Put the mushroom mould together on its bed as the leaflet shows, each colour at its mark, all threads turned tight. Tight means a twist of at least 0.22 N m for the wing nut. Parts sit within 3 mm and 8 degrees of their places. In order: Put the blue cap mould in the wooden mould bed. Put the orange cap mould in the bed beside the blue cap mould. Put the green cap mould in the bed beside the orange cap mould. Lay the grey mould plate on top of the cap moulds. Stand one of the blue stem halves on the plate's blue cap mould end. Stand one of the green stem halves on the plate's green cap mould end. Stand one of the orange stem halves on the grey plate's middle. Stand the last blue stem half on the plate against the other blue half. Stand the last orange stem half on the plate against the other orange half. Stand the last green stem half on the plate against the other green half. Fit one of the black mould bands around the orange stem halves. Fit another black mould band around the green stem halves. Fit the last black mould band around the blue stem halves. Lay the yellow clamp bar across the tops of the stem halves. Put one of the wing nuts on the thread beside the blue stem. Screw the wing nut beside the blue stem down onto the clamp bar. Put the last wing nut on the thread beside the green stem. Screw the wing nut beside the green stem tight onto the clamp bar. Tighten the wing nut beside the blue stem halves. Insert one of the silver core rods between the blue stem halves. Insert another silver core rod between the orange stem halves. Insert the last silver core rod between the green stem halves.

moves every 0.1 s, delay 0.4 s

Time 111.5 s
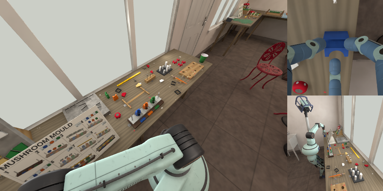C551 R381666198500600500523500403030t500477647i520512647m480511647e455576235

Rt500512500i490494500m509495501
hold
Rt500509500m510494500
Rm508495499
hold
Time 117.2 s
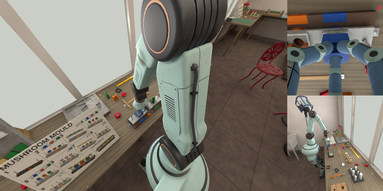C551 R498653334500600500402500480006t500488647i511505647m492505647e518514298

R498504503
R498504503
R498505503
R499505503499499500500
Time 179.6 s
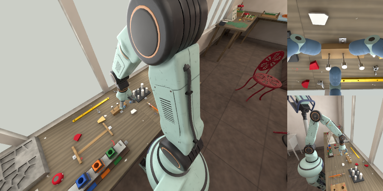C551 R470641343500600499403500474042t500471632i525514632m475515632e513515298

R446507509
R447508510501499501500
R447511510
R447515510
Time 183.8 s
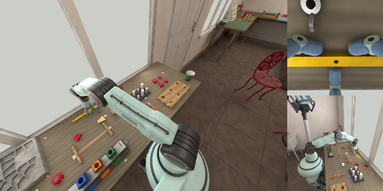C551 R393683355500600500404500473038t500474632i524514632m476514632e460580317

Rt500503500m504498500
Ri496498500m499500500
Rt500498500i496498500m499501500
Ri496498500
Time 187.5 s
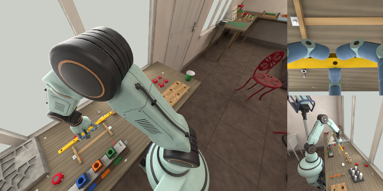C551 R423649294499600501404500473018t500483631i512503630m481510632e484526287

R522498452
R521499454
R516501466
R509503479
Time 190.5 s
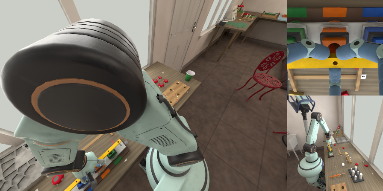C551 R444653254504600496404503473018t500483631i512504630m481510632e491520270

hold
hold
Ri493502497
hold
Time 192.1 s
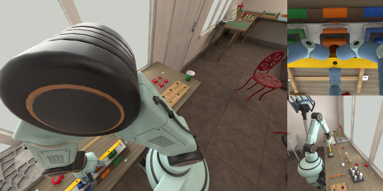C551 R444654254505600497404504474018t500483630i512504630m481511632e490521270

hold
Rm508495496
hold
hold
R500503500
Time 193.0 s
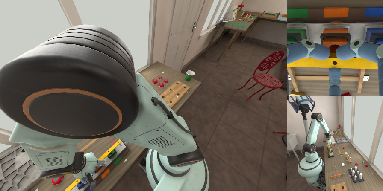C551 R444654254506600499404506474018t500483630i512503630m481510632e489521269

R501507500
R501504500
hold
R500501500
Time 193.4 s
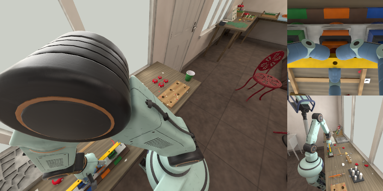C551 R444657254507600500404507474018t500483630i512503630m481510632e487523269

hold
Rt500500501
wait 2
R499501501
hold
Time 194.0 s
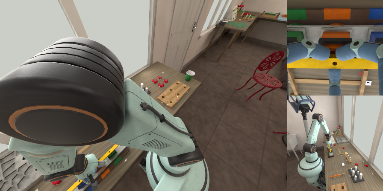C551 R444659254507600501404507474018t500483631i511503629m481510632e485524268

Rt500500499m509496495
R499500499i493503498
R500501499
Rm508496496
Ri494503498
hold
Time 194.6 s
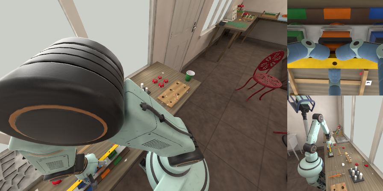C551 R443659254507600501404507474018t500483631i512503629m481510631e485524268

hold
R500500500i497501499m504498498
Ri499500500m501500500
Rt500498500i502501500m498501500
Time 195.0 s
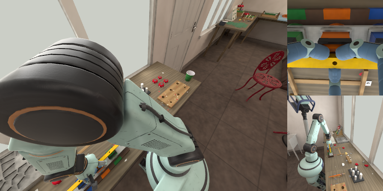C551 R444659254507600501404507474018t500483630i511503630m481510632e485524268

Rt500495500i504502500m497502500
Rt500491502i511508501m493504500
Ri511509502m493505501
Ri508507502m493505501
Ri503504501m495504501
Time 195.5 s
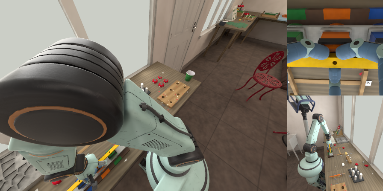C551 R443659254507600501404507474020t500482630i513503630m480511632e485524268

Rm498502501
Rm504498500
Rm505497500
R500499500
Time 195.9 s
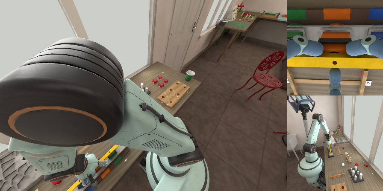C551 R443659254507600501404507474040t500474632i523512632m473516632e485524268

hold
Rm502498500
hold
Rm502498500
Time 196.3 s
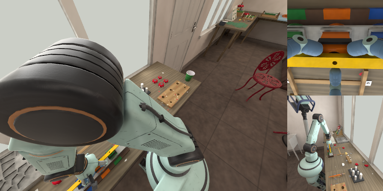C551 R443659254507600501404507474039t500473632i523513632m475515633e485524268

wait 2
R501492503t500499500i501501500
R500482508500502500500
R499477521500505500500m499500500
R498477536501507500500m499501500
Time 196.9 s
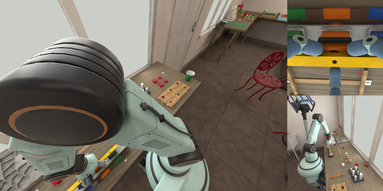C551 R443659254507600501404507474038t500473632i523513632m476514633e485524268

R497484546501509500500
R496492551501510501500m499501500
R496498552501510501500
R496501553501510501500
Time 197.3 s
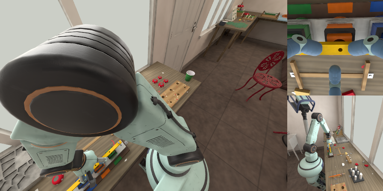C551 R443652259507600501403507477038t500473632i524514632m477513633e490521271

R496502554501511501500
R496502554502511501500
R497501553502510500500
R497501552501510500500
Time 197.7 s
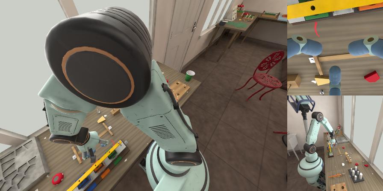C551 R441648280506600500401506491039t500473632i524514632m476514633e494519279

R496502553501511501500
R496502554501511501500
R497501553501510501500
R497501553502510501500
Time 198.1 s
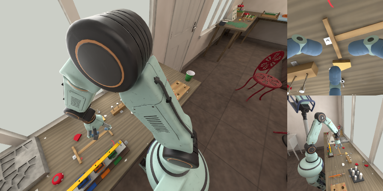C551 R440649303505600500400505507039t500473632i524514632m476514633e493521288

R497502552502510501500
R496502553501511501500
R496504552501511501500
R496505552501510501500
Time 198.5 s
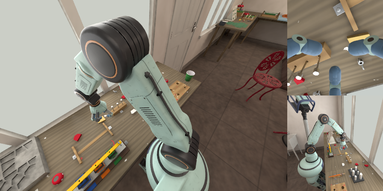C551 R438649326504600500403504523039t500473632i524514632m476514633e491526299

R497507552501510501500
R497509553501510501500
R496510552501510501500
R496511551501510501500
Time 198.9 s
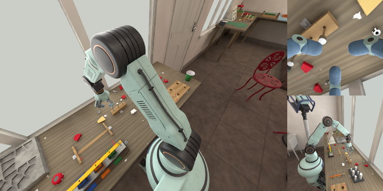C551 R436650349503600500408503539039t500473632i524514632m476514633e488532309

R497512550501510501500
R497514551501510501500
R497517548501510501500
R497519543500509501500
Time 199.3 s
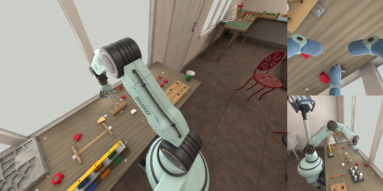C551 R434654372502600500415502552039t500473632i524514632m476514633e485544322

R497517533500507501500
R498513523501505501500
R499506512
hold
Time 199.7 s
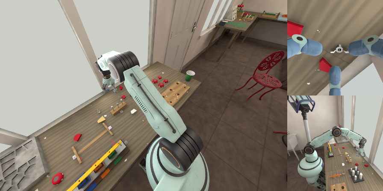C551 R432660394501600500424501565039t500473632i524514632m476514633e483561334

hold
hold
R501509500500497500500
R502518500500493500500
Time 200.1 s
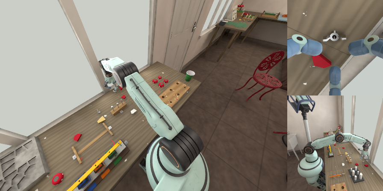C551 R431666404500600499429501570039t500473632i524514632m476514633e483575340

R502522500500492500500
R502522500500494500500
R502521500500496500500
R501520500
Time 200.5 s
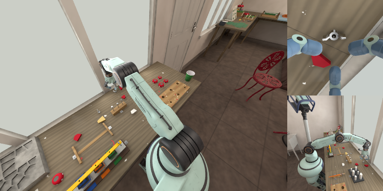C551 R431667405500600500428500569039t500473632i524514632m476514633e482575341

R500519500
R500517499
R499510500
hold
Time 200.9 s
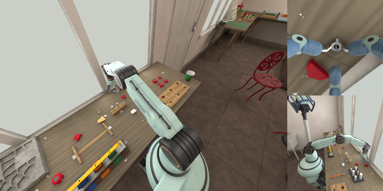C551 R432676404500600500422500562039t500473632i524514632m476514633e482580342

R500500500
hold
R500500500
R500502500
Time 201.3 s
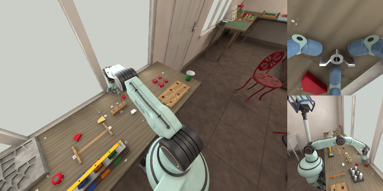C551 R432683404500600500421500562039t500473632i524514632m476514633e481585343

R500505500
R500500500
Rt500499501i500500501
hold
hold
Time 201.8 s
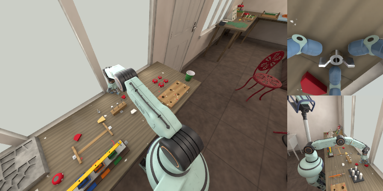C551 R432683404500600500421500562039t500473632i524514632m476514632e481585343

hold
hold
Rt500504500i497498500m503498500
Rt500505500i496498500m504498500
R500501500t500505500i496498500m504498500
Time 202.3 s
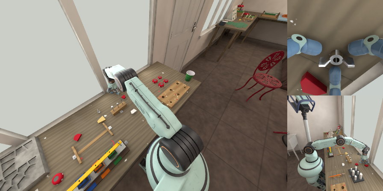C551 R432683404500600500421500562040t500472633i524514633m476514633e481585343

Rt500503500i496498500m504498500
Rt500503500i496498500m504498500
Ri496498500m504498500
Rt500503500i496497500m504498500
Rt500503500i496497500m504498500
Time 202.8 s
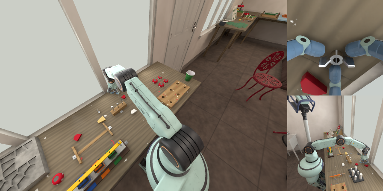C551 R432683404500600500421500562031t500477633i520512632m479512632e481585343

Rt500504500i496498500m504497500
Rt500504500i496498500m504497500
Rt500504500i500501500m499500500
Rt500504500i500501500m499501500
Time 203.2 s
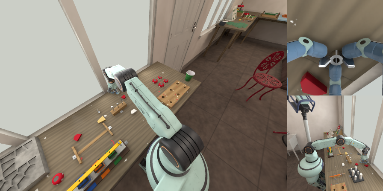C551 R432683404500600500421500562022t500480632i516509632m484510632e481585343

Rt500500499i497499498m503499498
Rt500501499i494497497m507496497
Rt500502497i492495495m510495495
hold
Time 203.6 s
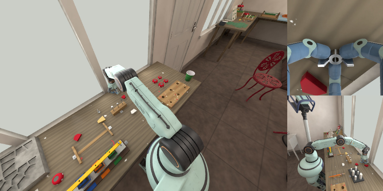C551 R432683404500600500421500562016t500485633i514508633m485508633e481585343

R500501500t500503498i493498496m508497496
Rm507497496
R500501500
Ri492499496
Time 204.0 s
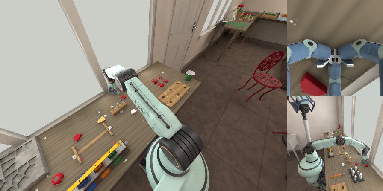C551 R432683404500600500421500562014t500485632i513506632m487507632e481585343

hold
hold
R500492499
R500481496
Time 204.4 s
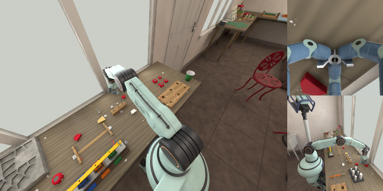C551 R432683404500600500421500562013t500485631i513506632m487507632e481585343

R497469488500498500500
R495462479500496500500
R494459472500495500500
R493461467500495499500
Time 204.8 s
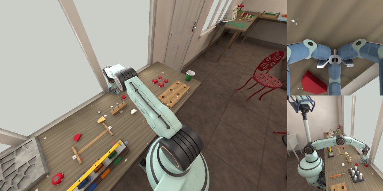C551 R432681404500600500421500562013t500485631i513506632m487507632e482584342

R491469461500494499500
R489476455499493500500
R489485452499492500500
R489491450499492500500
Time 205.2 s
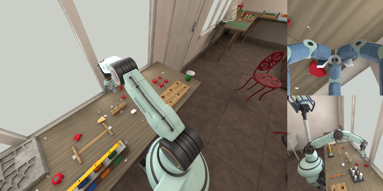C551 R430665394500600501418499557013t500485631i513506632m487507632e482567336

R488494449500492500500
R488494449500492500500
R489494448499491499500
R489494448499491499500
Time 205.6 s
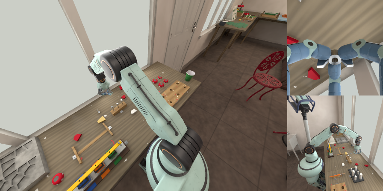C551 R426656375500600501412500548013t500485631i513506632m487507632e482551325

R488494449499492500500
R488494450499492500500
R489494450499492500500
R490495454500492500500
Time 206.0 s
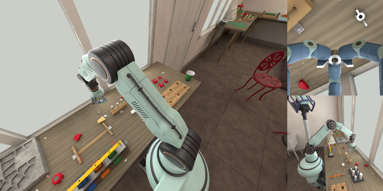C551 R421653352500600501407500536013t500485631i513506632m487507632e481541313

R492496464500494500500
R494497475499496500500
R497498487i492500497m508497495
hold
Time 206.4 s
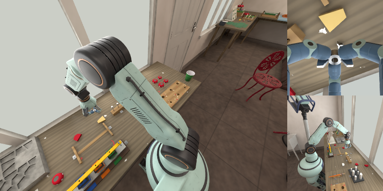C551 R417651330500600501403500524013t500485631i513506632m487507632e480536303

hold
hold
B496498500
Ri493499496 B484494500
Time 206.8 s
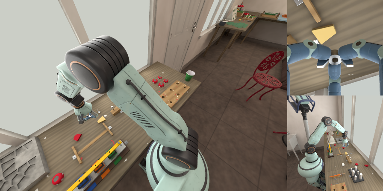C551 R415650321500600500402500519013t500485631i512507632m486507632e479533297

B470489500
B460486500
B460486500
B470489500
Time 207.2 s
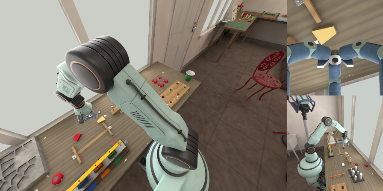C551 R415650321500600500402500519013t500485631i512507632m486507632e480533297

B486494500
hold
hold
Rm509497495
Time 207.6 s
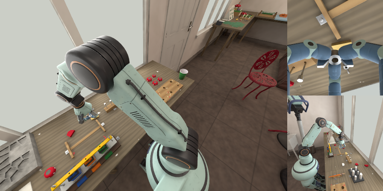C551 R414649321500600500402500519013t500485631i512507632m486507632e476534299

Rt500502499
hold
hold
R499500500
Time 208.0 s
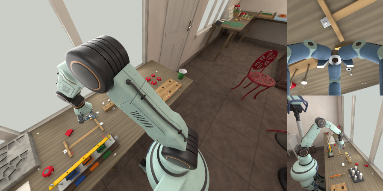C551 R415650321500600500402500519013t500485631i512507632m486507632e480533297

hold
hold
R498499491500498500500
R495499480500497500500
